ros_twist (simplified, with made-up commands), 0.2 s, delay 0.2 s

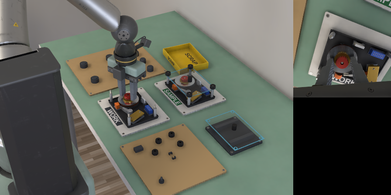R 232 -351 849, -1 0 -100, -91 -43 1, 33. Base. Camera -770 94 1657, 71 -36 -60, -46 -89 -2

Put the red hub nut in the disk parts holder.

twist: {linear: {x: 0.000, y: 0.000, z: 0.000}, angular: {x: 0.03, y: -0.03, z: 1.27}}
gripper: {position: 0.017}
cmd_vel: {linear: {x: 0.000, y: 0.000}, angular: {z: 0.00}}
